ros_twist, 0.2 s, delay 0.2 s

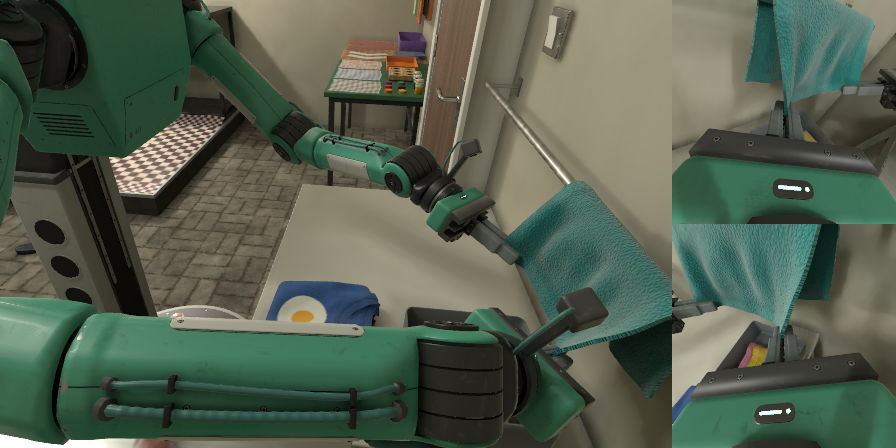R 775 -428 216, 69 55 -47, 58 -81 -10, 3. L 776 -237 216, 72 -63 -28, -63 -77 12, 5. Base. Camera 561 -734 571, -8 83 -55, 99 11 3

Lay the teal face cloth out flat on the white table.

right_twist: {linear: {x: -0.076, y: 0.016, z: 0.072}, angular: {x: 0.01, y: 0.43, z: 0.02}}
right_gripper: {position: 0.000}
left_twist: {linear: {x: -0.072, y: 0.015, z: 0.071}, angular: {x: -0.02, y: 0.46, z: -0.01}}
left_gripper: {position: 0.007}
cmd_vel: {linear: {x: 0.000, y: 0.000}, angular: {z: 0.00}}
